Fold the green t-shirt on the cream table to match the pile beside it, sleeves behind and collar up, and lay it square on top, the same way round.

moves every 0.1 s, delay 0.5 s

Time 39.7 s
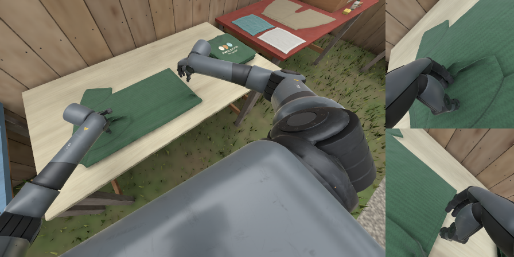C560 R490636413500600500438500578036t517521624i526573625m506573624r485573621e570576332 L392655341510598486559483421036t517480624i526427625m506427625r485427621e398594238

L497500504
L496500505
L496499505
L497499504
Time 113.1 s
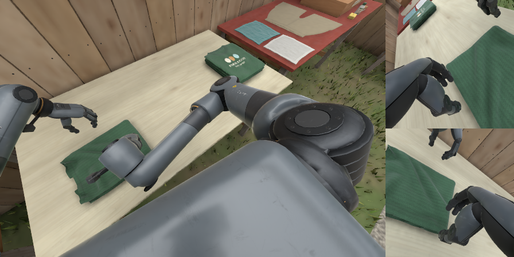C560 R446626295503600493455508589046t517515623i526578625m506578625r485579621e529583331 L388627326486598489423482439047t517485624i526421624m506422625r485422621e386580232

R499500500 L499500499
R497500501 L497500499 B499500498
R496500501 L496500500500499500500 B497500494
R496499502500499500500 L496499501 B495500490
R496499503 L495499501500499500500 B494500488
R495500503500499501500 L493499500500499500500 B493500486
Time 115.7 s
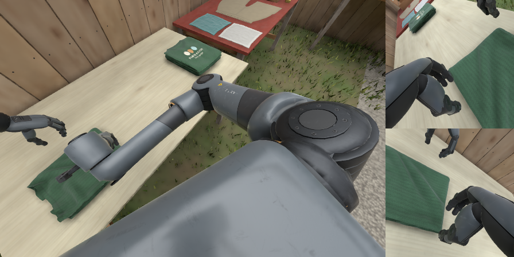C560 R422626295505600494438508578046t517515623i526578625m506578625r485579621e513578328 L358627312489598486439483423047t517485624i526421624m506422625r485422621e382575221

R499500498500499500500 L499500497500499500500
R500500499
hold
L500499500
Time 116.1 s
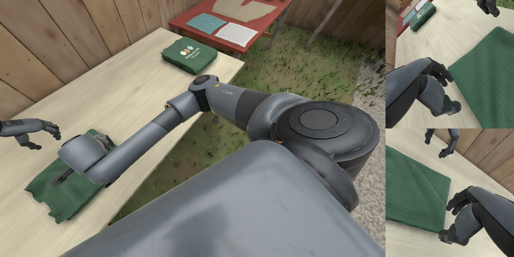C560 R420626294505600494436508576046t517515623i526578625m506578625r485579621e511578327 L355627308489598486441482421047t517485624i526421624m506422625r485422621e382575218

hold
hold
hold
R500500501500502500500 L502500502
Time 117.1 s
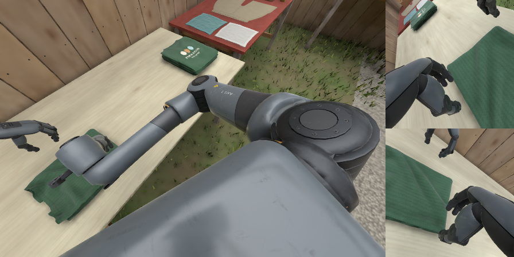C560 R419626293505600494437508577046t517515623i526578625m506578625r485579621e510578326 L355627307489598486442482421047t517485624i526421624m506422625r485422621e382575218

R501501504499509500500 L507501508
R501501504499510500500 L508502509
R501502505499511499500 L509502510
R501503505499512499500e494496499 L509501510
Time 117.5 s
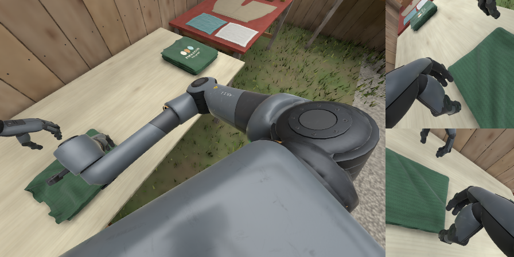C560 R419627295505600492445509583046t517515623i526578625m506578625r485579621e510579325 L358627310489598486442482421047t517485624i526421624m506422625r485422621e382575219

R501503505499513500500e493489502 L509502511500499500500
R501503506499514500500e493489502 L510504512
R501503505498515500500e492490501 L511504512
R501504506498516499500e491490500 L511504512500499501500
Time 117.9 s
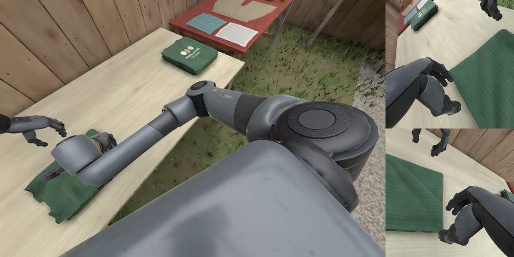C560 R420627296504599490458511590046t517515623i526578625m506578625r485579621e509582323 L361627314490598486442482420047t517485624i526421624m506422625r485422621e383576222

R501505506499516499500e491491499 L510505511
R500506505499517500500e491492498 L510506511
R500506504498517500500e492492498 L510506511499499500500
R500506505498517500500e492491498 L509506510
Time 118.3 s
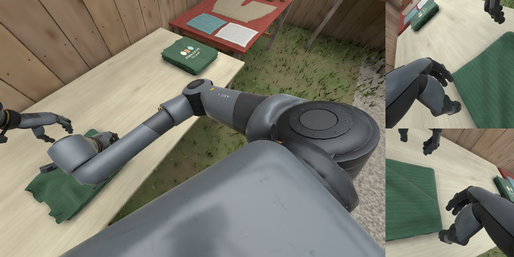C560 R420629299501599487479513597046t517515623i526578625m506578625r485579621e506577324 L365629319490598485443482420047t517485624i526421624m506422625r485422621e384578225

R501507505498517499500e492492497 L509506510
R500507504499515499500e491492497 L508507509
R500507503499514500500e492493497 L508507507
R500508503499512500500e495498497 L507508507
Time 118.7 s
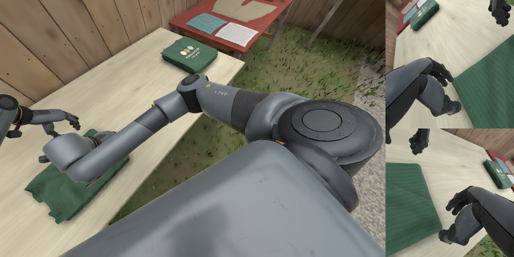C560 R420631301498599485504515599046t517515623i526578625m506578625r485579621e502573323 L370631324489598484445481419047t517485624i526421624m506422625r485422621e385579229

R500509502499511500500e497503495 L506509507
R500510502500509500500 L506510505
R500510502500508500500 L505510504
R500511501500508501500 L504511503
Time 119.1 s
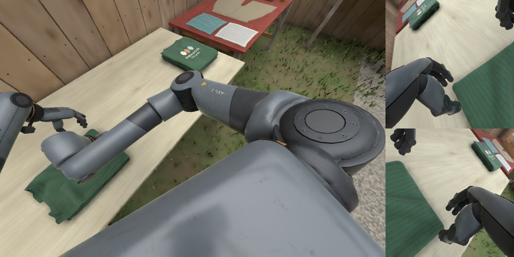C560 R420634302496599484525517595046t517515623i526578625m506578625r485579621e498570322 L373634328489598484445481419047t517485624i526421624m506422625r485422621e387580233

R500510501499507501500 L504510504
R500509501499506500500 L503509503
R500508501500505500500 L502508502
R500507501500504500500 L502507502
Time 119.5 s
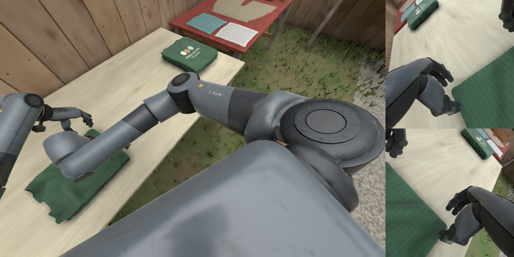C560 R420638304493598484540518590046t517515623i526578625m506578625r485579621e497572320 L375638330489598484445481419047t517485624i526421624m506422625r485422621e388582235

R500506500500504500500 L502507502
R500505500500504500500 L502506501
R500505501500503500500 L502505501
hold
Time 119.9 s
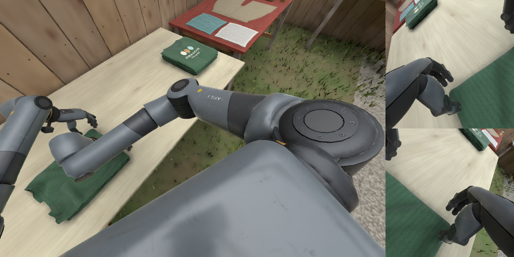C560 R420643304491598484549519585046t517515623i526578625m506578625r485579621e496575317 L377643332489598484445481419047t517485624i526421624m506422625r485422621e390583236

R500501500
hold
hold
hold
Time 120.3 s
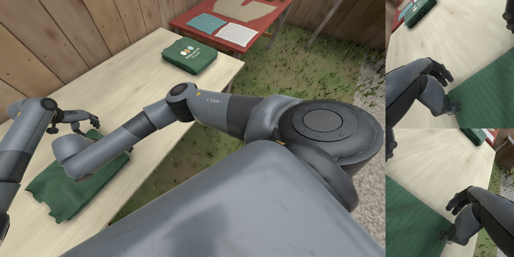C560 R420645304490598484554519582046t517515623i526578625m506578625r485579621e496576316 L378646332489598484445481419047t517485624i526421624m506422625r485422621e391584238

hold
hold
hold
R501499500
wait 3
R500505500 L500504500
R499509500 L500509500
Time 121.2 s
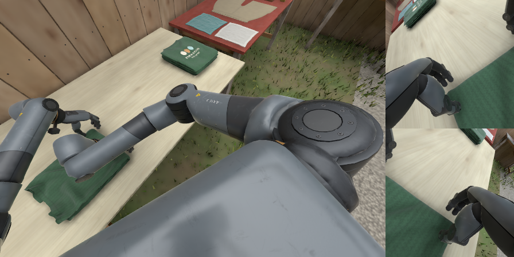C560 R420646304490598484555519582046t517515623i526578625m506578625r485579621e496576316 L378646333489598484445481419047t517485624i526421624m506422625r485422621e391584238

R499512499 L500512499
R500513498 L500513499
R500512499e498500498 L500512499
R500510499e497497499 L500510499
R500506500e498498499
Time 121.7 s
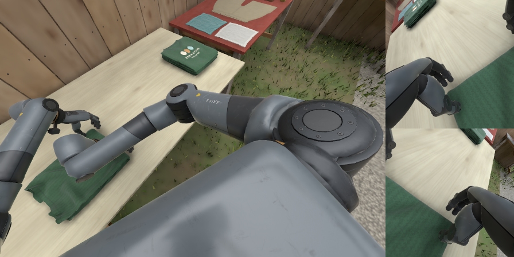C560 R419648305490598484555519582046t517515623i526578625m506578625r485579621e496577315 L378648333489598484445481419047t517485624i526421624m506422625r485422621e391585238

Re499499500 L500501500
L500500500
hold
R500500500
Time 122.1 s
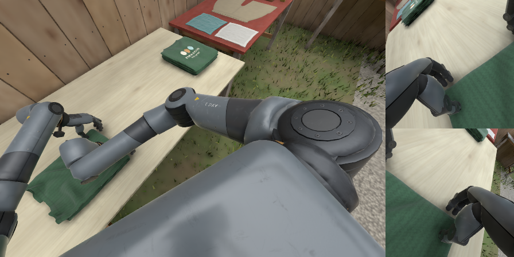C560 R419653304490598484555519582046t517515623i526578625m506578625r485579621e495577314 L378653332489598484445481419047t517485624i526421624m506422625r485422621e393586238

R500501500 L500501500
R500502499 L500502500
R500503499 L500503500
R500503500 L500503500
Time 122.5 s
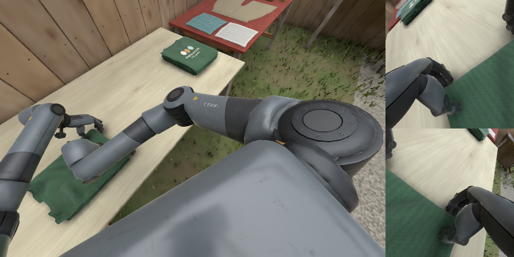C560 R419653304490598484555519582046t517515623i526578625m506578625r485579621e494577314 L378653332489598484445481419047t517485624i526421624m506422625r485422621e393586238

R500503500 L500503500
R500503500 L501503500
R500503500 L501503500
L500504500
R501502500 L500504500
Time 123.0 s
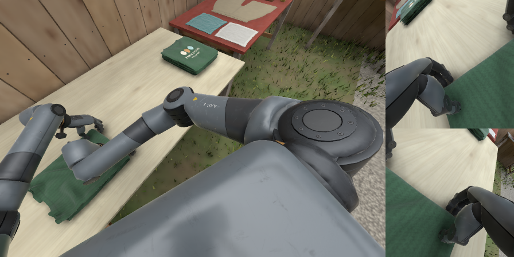C560 R419654304490598484555519582046t517515623i526578625m506578625r485579621e494577313 L378654332489598484445481419047t517485624i526421624m506422625r485422621e393587239

R500503500 L500503500
R500503500 L499503500i500500501
Ri500501500 Lm500499500
L499504499i500499501
